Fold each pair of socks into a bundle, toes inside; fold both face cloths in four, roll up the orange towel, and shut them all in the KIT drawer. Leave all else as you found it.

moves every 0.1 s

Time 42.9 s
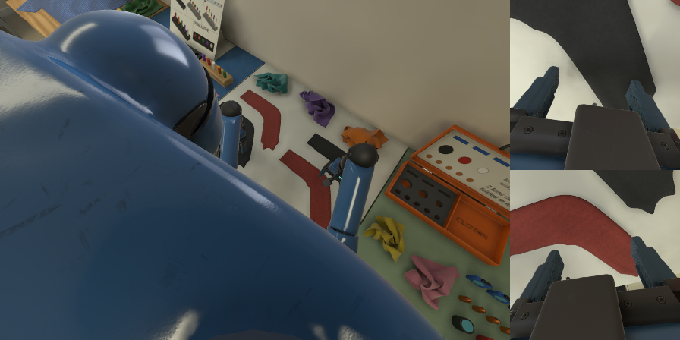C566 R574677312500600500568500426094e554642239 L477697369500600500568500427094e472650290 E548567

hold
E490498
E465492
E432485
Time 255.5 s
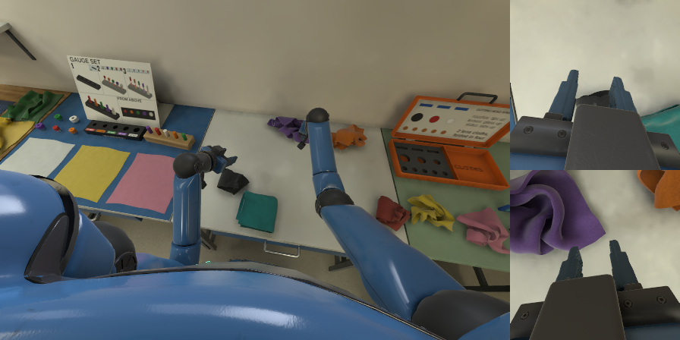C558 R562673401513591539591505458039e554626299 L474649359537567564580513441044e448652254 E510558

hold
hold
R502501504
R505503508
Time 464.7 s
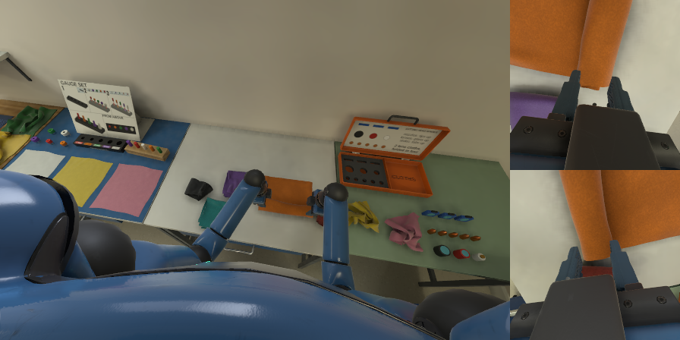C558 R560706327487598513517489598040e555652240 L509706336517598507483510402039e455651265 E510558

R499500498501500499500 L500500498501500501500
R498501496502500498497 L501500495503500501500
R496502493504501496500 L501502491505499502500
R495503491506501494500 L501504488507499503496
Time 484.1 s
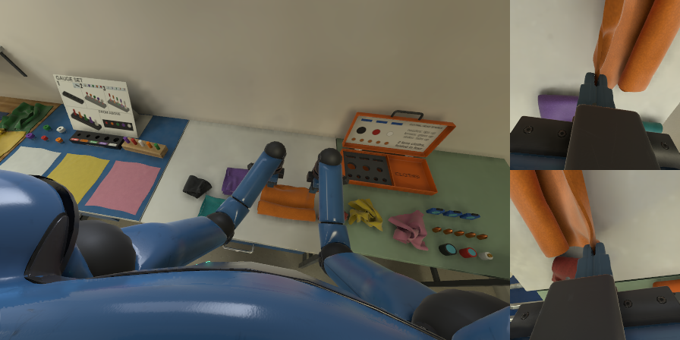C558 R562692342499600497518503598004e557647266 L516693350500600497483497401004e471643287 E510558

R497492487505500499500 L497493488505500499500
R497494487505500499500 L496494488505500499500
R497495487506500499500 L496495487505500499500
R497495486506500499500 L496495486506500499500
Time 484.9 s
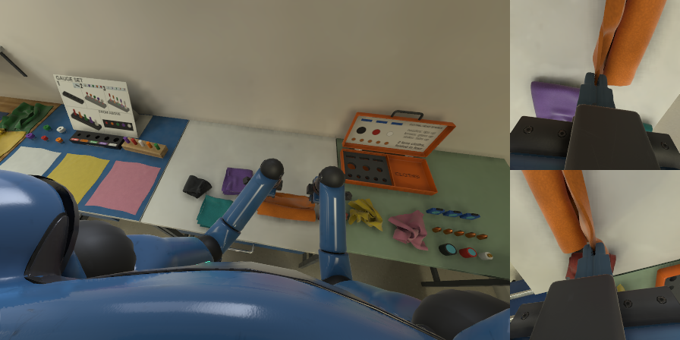C558 R559688330502599514518486597004e555652245 L513688338502599513483514402004e462649271 E510558

R497501486506500499500 L496500486506500499500
R497502486506500499500 L496502486507500499500
R497503486507500498500 L496503487507500499500
R497504486507500498500 L496504487507500499500
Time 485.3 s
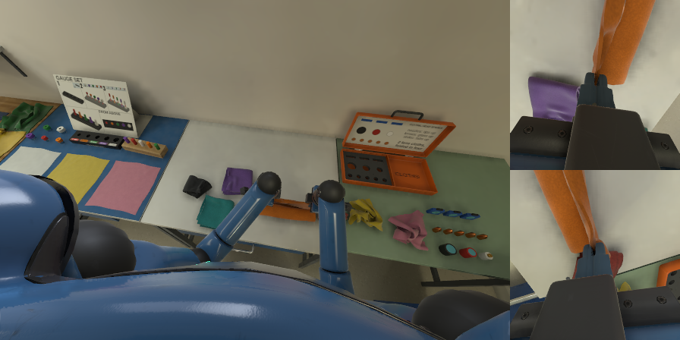C558 R558688324504597523517477596004e554652233 L512689332504597523484523404004e456651262 E510558

R497505486507500499500 L497505487507500499500
R498506487507500499500 L497505488507500499500
R499507488507500499500 L497507488507500499500
R498508488507500499500 L498508489507500499500
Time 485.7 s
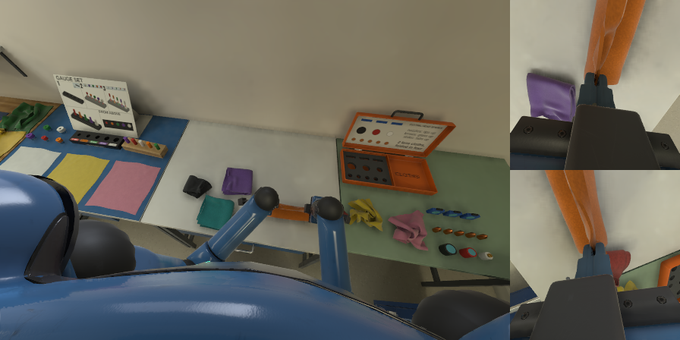C558 R557691318505594533517467593004e554651220 L511691326506594533484533407004e449652255 E510558

R498510489507500498500 L498510490507500499500
R499511490507500498500 L498511491507500499500
R499512492507500499500 L498511492507500499500
R499512493507500499500 L498511494507500499500
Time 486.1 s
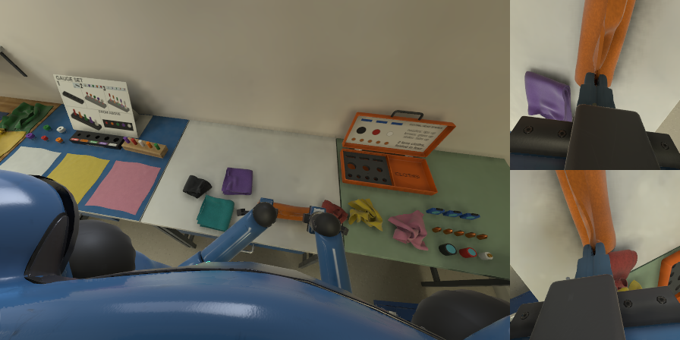C558 R556696314507590542516457589004e555648209 L510696322507590542485543411004e443652250 E510558

R499511495506500498500 L499511496506500499500
R500510496506500499500 L499510496505500499500
R500510497505500499500 L499509497505500499500
R500509498504500499500 L499508499505500499500
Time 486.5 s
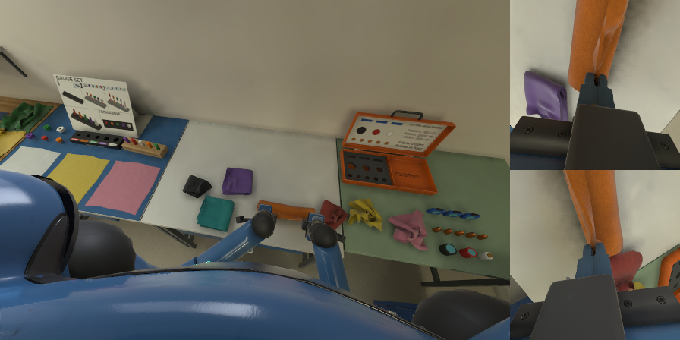C558 R556700312508586550515450585004e557646203 L510700321509586550486550415004e438651247 E510558

R500506499504500499500 L499507499
R500505499 L499505499502500500500
R500504500502500500500 L499504500502500500500
R501502500
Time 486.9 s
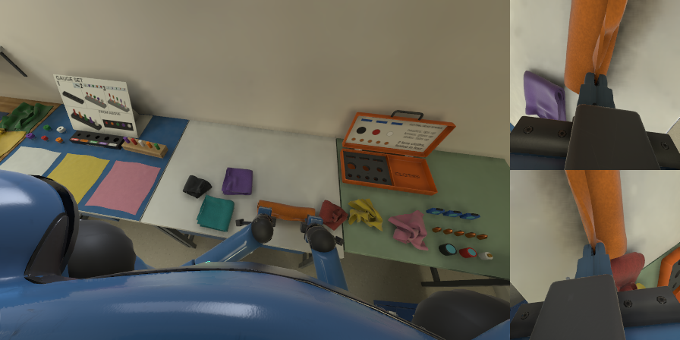C558 R556703312509584553515446583004e557645201 L510703320509584553486554417004e437651246 E510558

L500501500501500500500
hold
hold
hold
R500501499501500499500 L499501498501500500500
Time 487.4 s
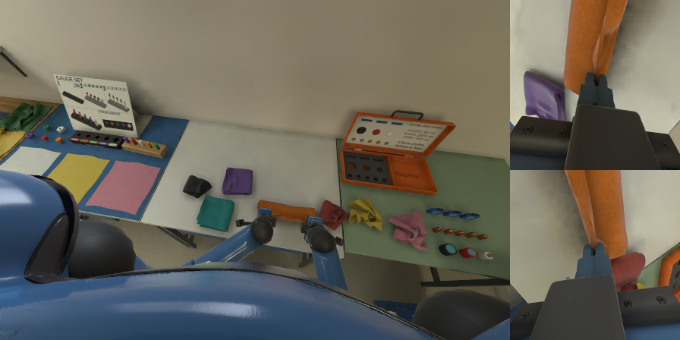C558 R556703311509584553515446583004e557645201 L510703320510584553486554417004e436651246 E510558

R500502497502500499500 L498501496502500500500
R500503496503500499500 L498503495503500500500
R500504497503500499500 L499504495503500500500
R500506499503500499500 L499505495503500499500
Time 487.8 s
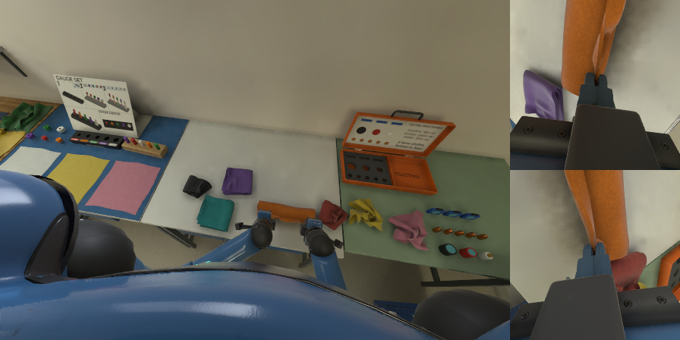C558 R555704310510582556514443581004e558644199 L509704318510582556486557419004e434651246 E510558

R501507501503501500500 L499506497503500499500
R501506501503500500500 L499507499
R501505501502500499500 L499506500502500500500
R501503500 L500503500
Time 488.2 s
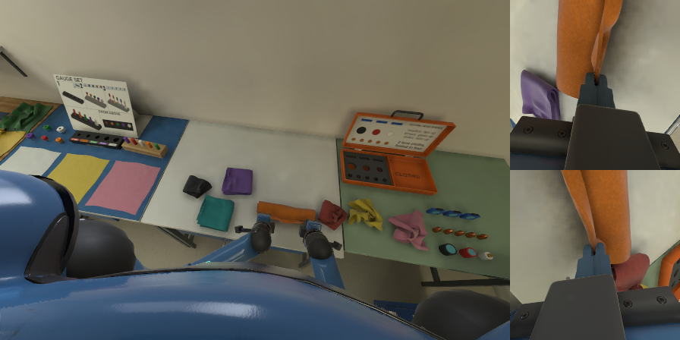C558 R556707310510580559514441579004e559644198 L509707317511581558486559421004e433651245 E510558

R500501500
hold
hold
R501500500500500500510 L499500499500499500510
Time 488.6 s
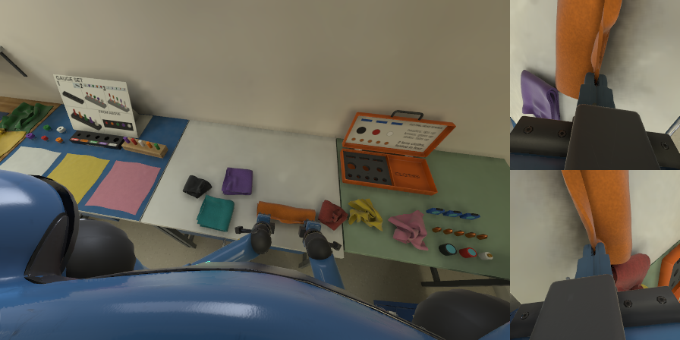C558 R555708311510580559514440579004e559644198 L509707317511580559486560421004e433651246 E510558

R501501499500500500512 L499501498500499500511
R500501497 L499501498
R500502496501500500518 L499501497501500500518
R500502497 L499501497
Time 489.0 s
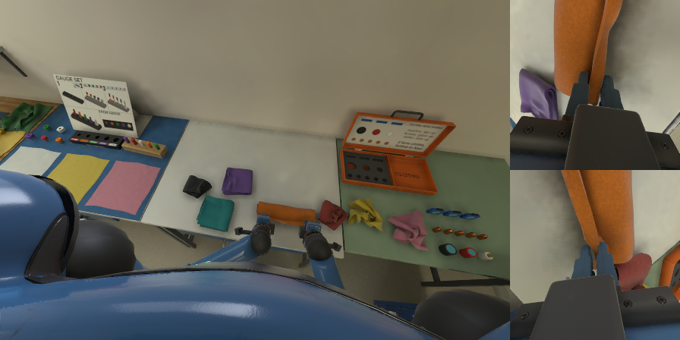C558 R555708310510580559514440579017e559644197 L509708316510580559487560421022e432650246 E510558

R500501498 L500501498
R499500499 L500501499
hold
R500500500
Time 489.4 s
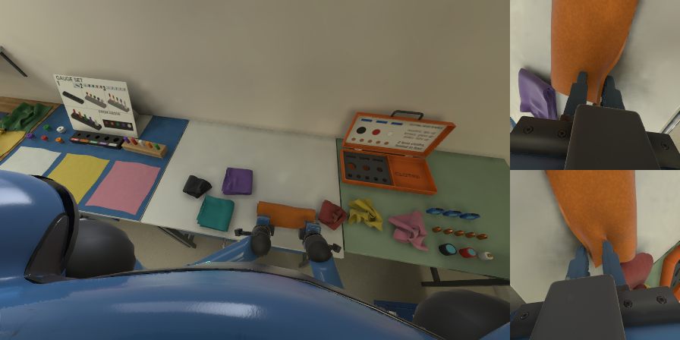C558 R555708309510580559514440579022e559644197 L509708316511580559487560421022e432650246 E510558

hold
hold
R500498498 L500498498
R500496496500500500503 L499496496500500500503
R499493494 L499493494
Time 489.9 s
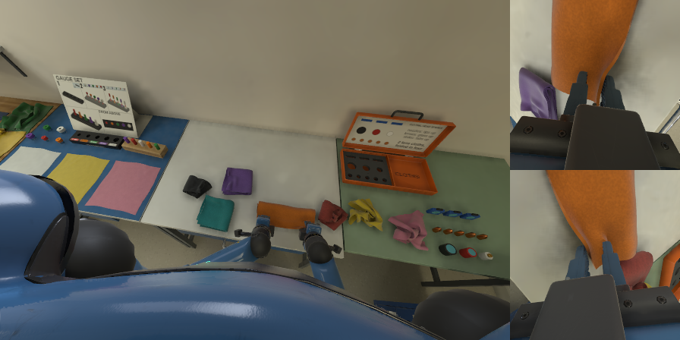C558 R555707308510580559514440579023e559643196 L509707314510580559487560421022e431650245 E510558

R498490493500500500505 L499490493500500500504
R499489493499500500500 L499489493499500501500
R499488494498500500500 L499488493
R499488495497500500500 L499488494497500500500
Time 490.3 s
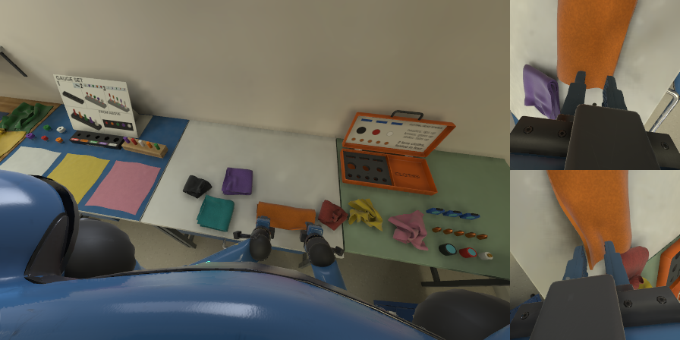C558 R555703305510581558514441579027e561642193 L508703312510580559486560421026e429650246 E510558

R499488495496500500500 L499488495496500500500
R499487495496500501500 L499487496496500501500
R499487496496500501503 L499487497496500501503
R500487497496500501500 L500487497495500501500
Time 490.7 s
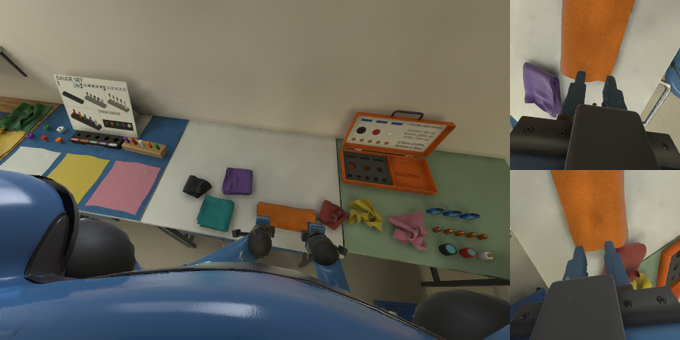C558 R554697303509584553514446583027e561641193 L508697310509584554486554417026e429650245 E510558

R500488498496500501500 L500487497496500501500
R499490499497500500500 L500490499497500500500
R499493500498500500500 L500494500498500500500
R500497500 L500497500
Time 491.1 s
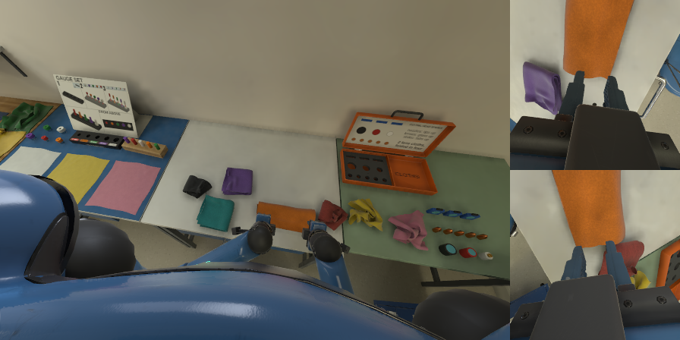C558 R554693302509587549515450585030e560642194 L508693309509587549486550415029e431650245 E510558

hold
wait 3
E494500
E475499
E446498
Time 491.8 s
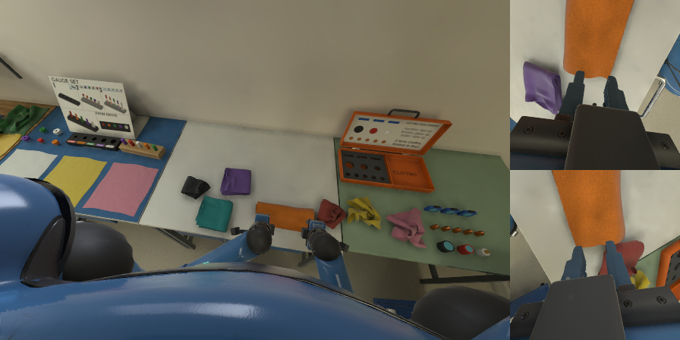C558 R552693304507587549512450586030e561642196 L505693309507587550488550414029e430650243 E508558

E414496
E385495
E363495
E350495
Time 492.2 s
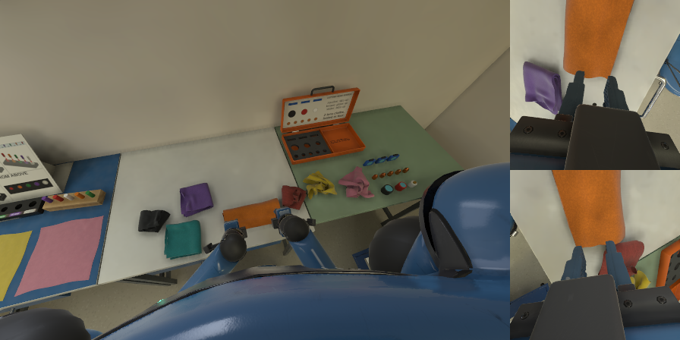C557 R523693318489587549480450584030e570642221 L477693306489587549520550416029e431650218 E487557

E347494
E353494
E369495
E394496
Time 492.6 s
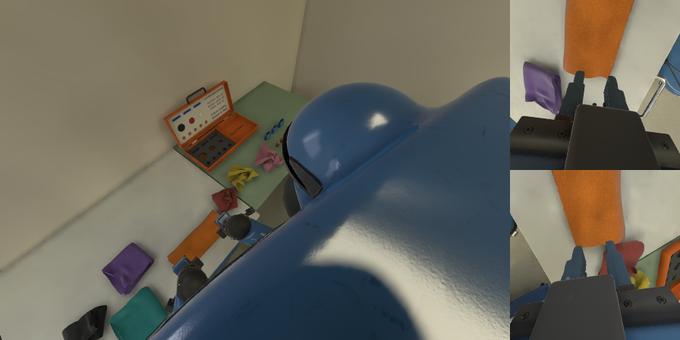C555 R459694311459587529429450550030e559643270 L433693272459587529571550451029e458651175 E445556

E425498
hold
hold
hold
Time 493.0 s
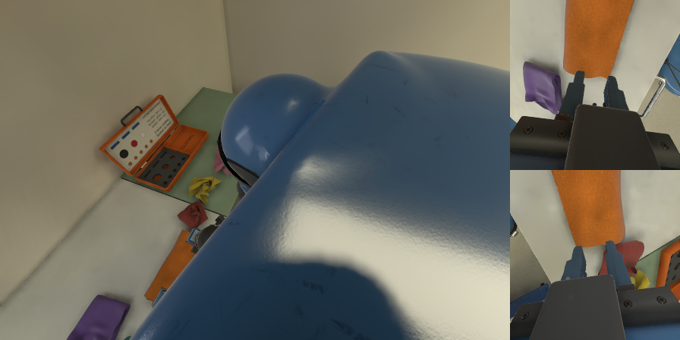C555 R440694298453587517419450530030e548643284 L425694254453587518581550470029e474651167 E430555

hold
hold
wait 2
E503500
E519500
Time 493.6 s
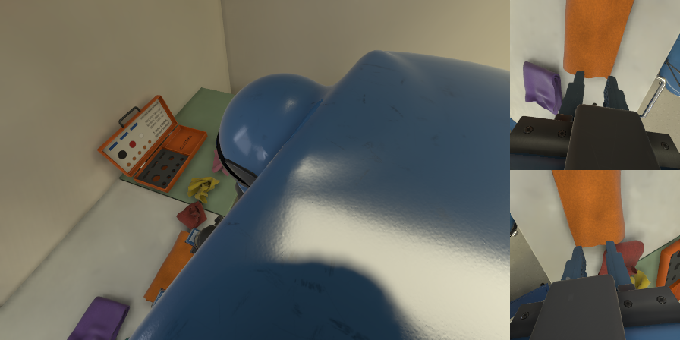C555 R440694299453587517419450530030e548643284 L425694254453587518581550470029e474651167 E431555

E548500
E581501
E611501
E633502
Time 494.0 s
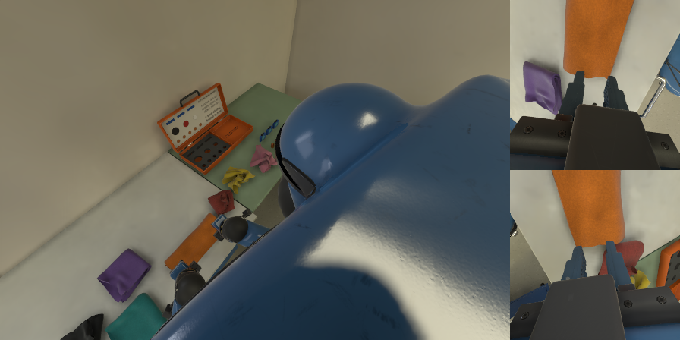C555 R462694313460587530431450552030e561643268 L435693274460587530569550448029e456651177 E447555

E645502
E646502
E635502
E613502
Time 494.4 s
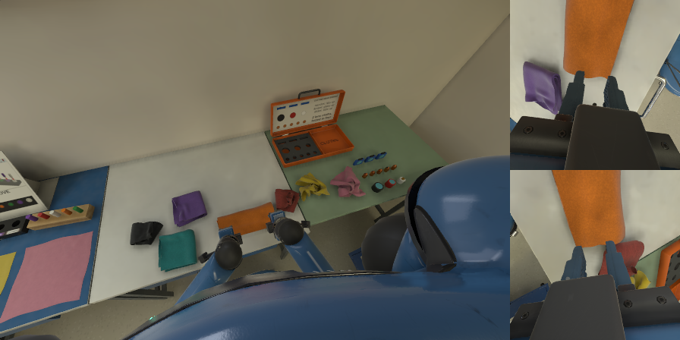C556 R523694318489587549481450584030e570643220 L477693306489587549520550416029e431651217 E487556

E582501
E547501
hold
hold
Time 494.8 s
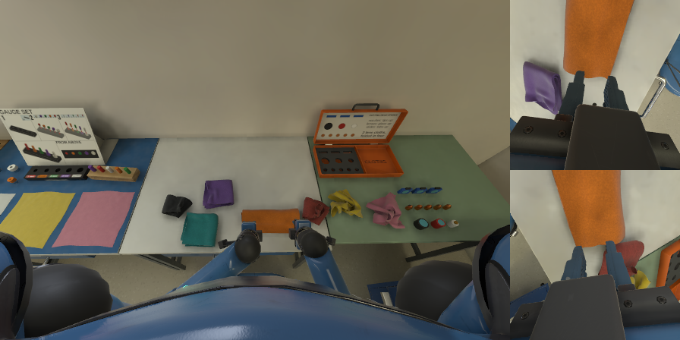C556 R541693311500587550499450587030e566643205 L494693309500587550501550413029e430651232 E500556

hold
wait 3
B499500500
B493501500
B483504500
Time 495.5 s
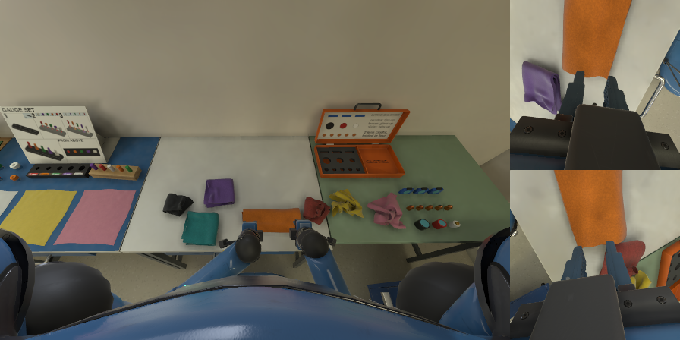C556 R541694310500587549500450587030e565643204 L494693308500587550501550413029e429651232 E500556

B471507500
B460509500
B451511499
B445513499
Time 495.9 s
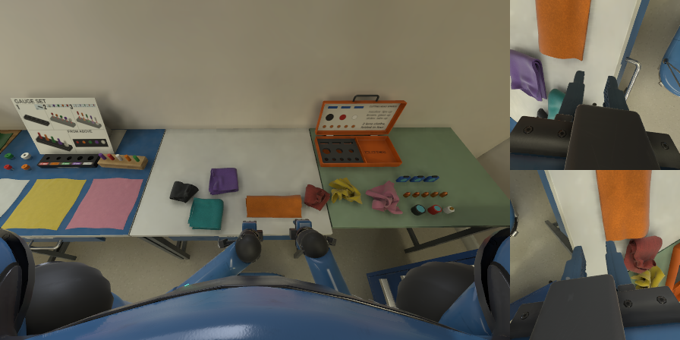C556 R541694310500587550500450587030e566643208 L494693309500587550501550413029e430651236 E500556

B441513500
B439513500
B439514500
B442514500
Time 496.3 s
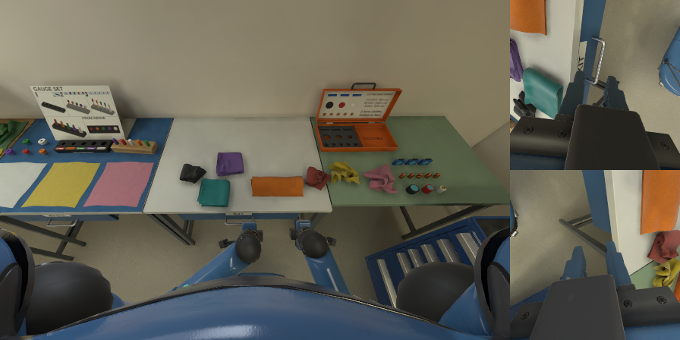C556 R541693310500587550500450587030e566643208 L494693309500587550501550413029e430651236 E500556

B446512500
B453511499
B462509499
B471506500
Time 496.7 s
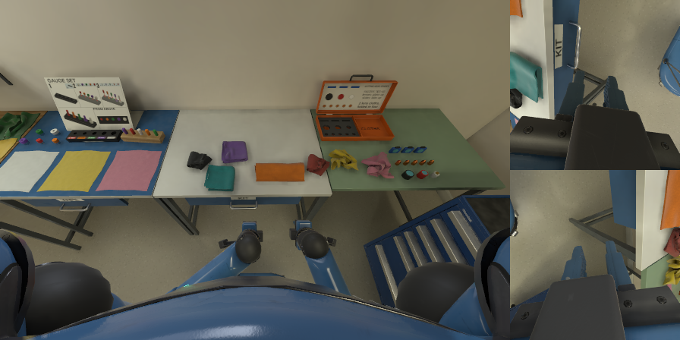C556 R541693311500586550500450586030e566643208 L494693309500586550501550414029e430651236 E500556

B482504500
hold
hold
hold
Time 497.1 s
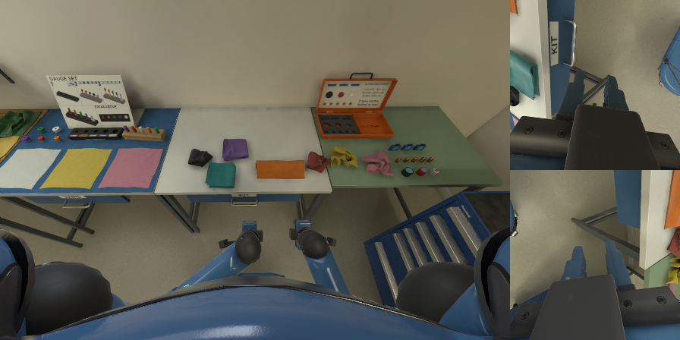C556 R541693310500587550500450587030e566643205 L494693309500587550501550413029e430651233 E500556

hold
hold
hold
hold
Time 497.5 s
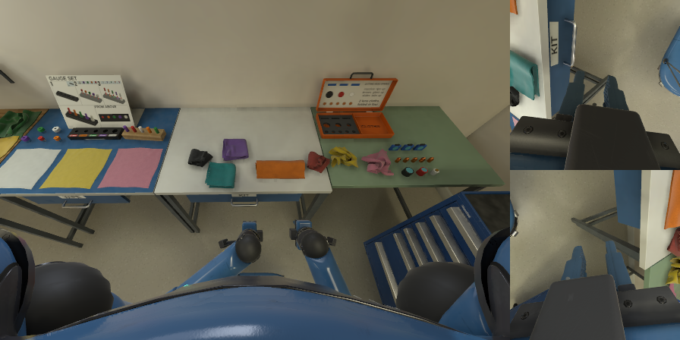C556 R541693311500587550500450587030e566643205 L494693309500586550501550414029e430651233 E500556

R500500500
hold
hold
hold
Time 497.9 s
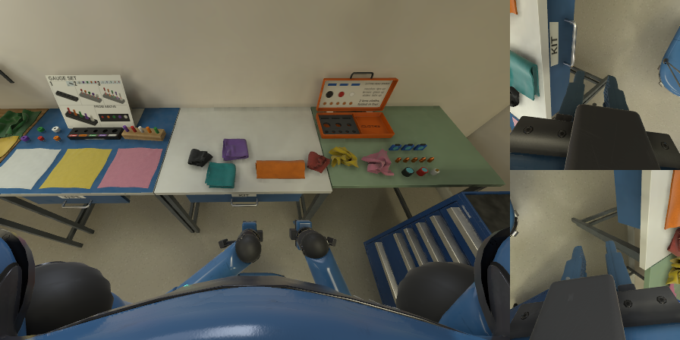C556 R541694310500587550500450587030e566643204 L494693309500587550501550413029e430651232 E500556

R500499499 L500499499
Re500506500 Le501506500
R500499500e500511500 L500499500e501511501
Re500514501 Le502514501
